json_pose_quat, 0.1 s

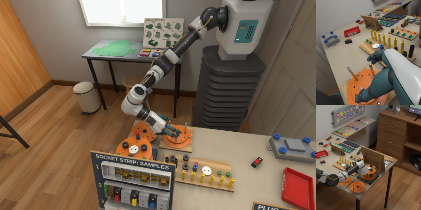R 433 -367 106, -36 68 -64, 88 47 0, 89, tips 15 -5 125, 24 99 125, 6 99 125, -10 40 64, -21 39 59. Base. Camera 954 -385 685, -76 -7 -65, -6 100 -4
{"arm": {"position": [0.433, -0.367, 0.106], "rotation": [0.362, -0.467, -0.777, -0.218], "gripper": 0.089, "thumb": [0.015, -0.005, 0.125], "index": [0.024, 0.099, 0.125], "middle": [0.006, 0.099, 0.125], "ring": [-0.010, 0.040, 0.064], "little": [-0.021, 0.039, 0.059]}, "base": [0.000, 0.000, 0.000]}

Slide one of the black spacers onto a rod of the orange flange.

{"arm": {"position": [0.433, -0.367, 0.113], "middle": [0.007, 0.099, 0.125], "ring": [-0.010, 0.040, 0.066], "little": [-0.021, 0.039, 0.060]}}
